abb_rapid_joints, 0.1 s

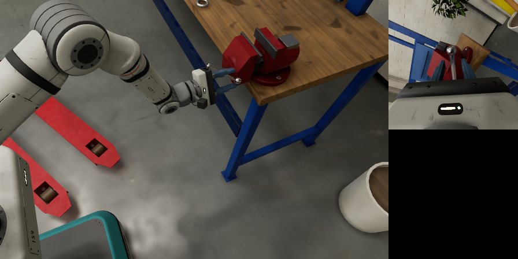R joints -20 63 93 21 -67 52, 811 189 979, 100 1 0, 0 -50 -87, 41. Torso joints 585. Camera 440 -274 1597, 25 46 -85, 91 -41 4
MoveAbsJ [-19.5,63.1,92.7,20.8,-67.1,51.9], vmax, fine, tool0;
g_MoveTo 40.7;
Set_torso [584.6];

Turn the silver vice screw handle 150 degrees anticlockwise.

MoveAbsJ [-19.2,63.5,91.0,20.6,-65.9,51.6], vmax, fine, tool0;
g_MoveTo 32.3;
